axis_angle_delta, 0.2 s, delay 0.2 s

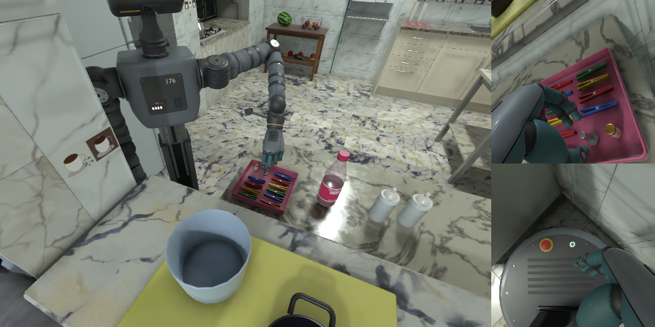R 75 -62 482, -42 62 -66, 68 -26 -68, 96, tips 15 -12 123, 21 106 124, 4 106 125, -13 107 122, -28 104 102. L 266 308 902, -1 0 -100, -88 48 1, 32, tips 15 -23 124, 24 -71 125, 6 -70 125, -10 -41 66, -21 -39 59. Camera 838 -12 1487, -69 28 -67, 36 93 2

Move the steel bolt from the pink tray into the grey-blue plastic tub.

right position: 0.0 0.0 0.0; rotation: 0.95 -0.32 0.03 0.1
left position: -0.1 -0.2 -2.1; gripper: 3.2; thumb: 0.0 0.0 0.1; index: 0.0 0.0 0.0; middle: 0.0 -0.1 0.0; ring: 0.0 0.0 0.0; little: 0.0 0.0 0.0
